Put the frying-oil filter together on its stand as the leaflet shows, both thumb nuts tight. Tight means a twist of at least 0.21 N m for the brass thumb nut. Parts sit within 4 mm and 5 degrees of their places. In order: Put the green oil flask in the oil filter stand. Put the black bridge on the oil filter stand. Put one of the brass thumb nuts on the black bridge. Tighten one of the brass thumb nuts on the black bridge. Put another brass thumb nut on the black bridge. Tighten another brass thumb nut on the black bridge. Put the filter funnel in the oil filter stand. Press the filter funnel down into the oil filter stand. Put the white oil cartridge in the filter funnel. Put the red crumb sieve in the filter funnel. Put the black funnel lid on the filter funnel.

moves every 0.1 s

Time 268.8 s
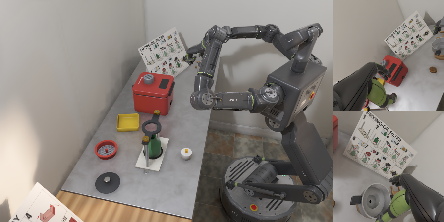C540 R563714638500600500427500568096t515488623i521606624m504606625r487607622l472604602e656673641 L537676549500600500579500438044t515483624i523423625m506424625r490459566l478460559e541676479

hold
hold
hold
R503499501 L502499500
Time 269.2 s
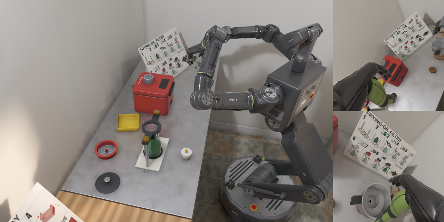C540 R563714638500600500427500568096t515488623i521606624m504606625r487607622l472604602e656673641 L537676549500600500579500438044t515483624i523423625m506424625r490459566l478460559e541676479

R504499502 L503499500
hold
L502498500
hold
hold
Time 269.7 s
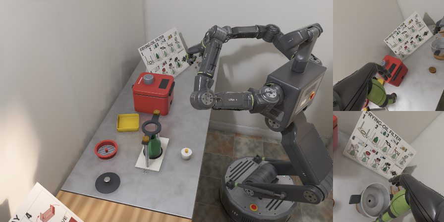C540 R564714638500600500427500568096t515488623i521606624m504606625r487607622l472604602e657673641 L537676549500600500579500438044t515483624i523423625m506424625r490459566l478460559e541676479

Rt500499500i500501500
Rt500494498i500507497m500504498r500502499
Rt500486492i500514492m500512493r500508496l500504497
Rt502480487i500520487m500517488r500516490l499511492
Rt500482486i500518486m500516488r500517488l499515488
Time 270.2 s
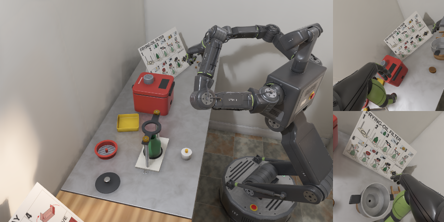C540 R564714638500600500427500568096t516471614i521621616m504620616r487619615l472611598e657673641 L537676549500600500579500438044t515483624i523423625m506424625r490459566l478460559e541676479

Rt499490491i500511489l498515486
Rt499496496m500508494r500507494
Rt500499498i500503497r500506495
Ri500501499l499504496
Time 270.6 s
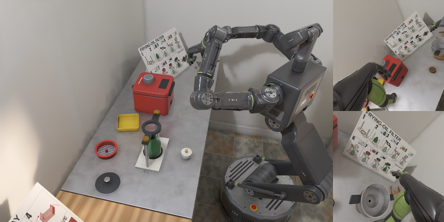C540 R564714638500600500427500568096t515464607i521630607m504630609r487630606l471620589e657673641 L537676549500600500579500438044t515483624i523423625m506424625r490459566l478460559e541676479

R501503499t500505505i500495505m500495505r500495504l501497503
R499512497t500508508i500490509m500492507r500494505
R498521495t500506506i500498501m500498501r500494505l501499501
R497527494t500510505i500494502m500496501r500495504l500499500
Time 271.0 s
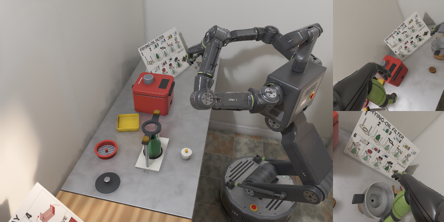C540 R563721637500600500427500568096t515471614i521624612m504625613r487624611l472617592e656676641 L537676549500600500579500438044t515483624i523423625m506424625r490459566l478460559e541676479

R498527495t500501500i500497502m500495503
R500523497t500500499i500497503m500496504
R501514499t500499499i500498502m500497503
R502506500t500501501m500499500
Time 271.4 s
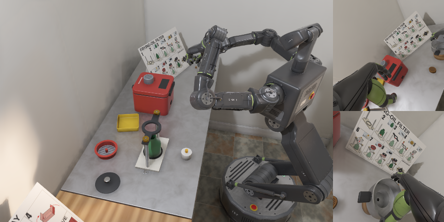C540 R562729636500600500427500568096t515473614i521620615m504620617r487621613l472614595e655681642 L537676550500600500579500438044t515483624i523423625m506424625r490459566l478460559e541676479

Rt500512506i500493503m500496501
Rt500500501i500500501m500500501
Rt500499500i500499501m500499501
Rt500494497i500500501m500498502r500496503l499492506
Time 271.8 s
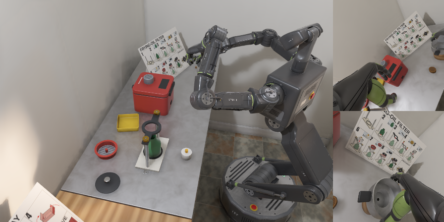C540 R562730636500600500427500568096t515476616i521617617m504619617r487620613l472614595e655681642 L537676549500600500579500438044t515483624i523423625m506424625r490459566l478460559e541676479

Rt500502501i500495503m500495503r500495504l500488509
Rt500504502m500496503r500495504l500490507
Ri500495503m500496503r500494503
Rt500503502i500496503m500496503r500493504l500498501
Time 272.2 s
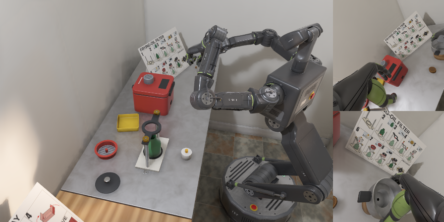C540 R562730636500600500427500568096t515479618i521613620m504613621r488613618l472602604e655681642 L537676549500600500579500438044t515483624i523423625m506424625r490459566l478460559e541676479

Rt500503502i500496503m500495503r500494503l500497502
Rt500503502i500501499m500495503r500495503
Rt500505503m500495502r500494501l500498501
Rt500506503m500495502r500495501l500496502
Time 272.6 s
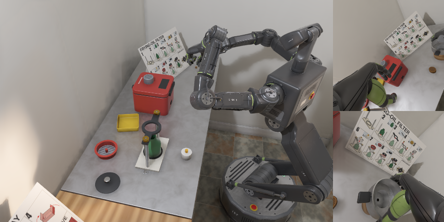C540 R562729636500600500427500568096t515482621i521613620m504608625r488605621l472597606e655681642 L537676549500600500579500438044t515483624i523423625m506424625r490459566l478460559e541676480

Rt500503501m500495500r500494500l500495502
Rt500510503i500495502m500497501r500501500l500506497
Rt500523505i500489504m500494501r500502500
Rt500536504i500483505m500490501r500502500
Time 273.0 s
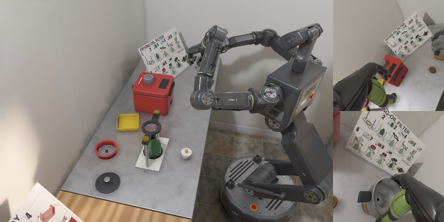C540 R562729636500600500427500568096t515487622i521610621m504608625r488605621l472602604e655681642 L537675549500600500579500438044t515483624i523423625m506424625r490459566l478460559e541676480

Rt500536503i499484504m500487501
Rt500533503i499483505m500485502
Rt500530502i499481505m501482502r500493502
hold
hold
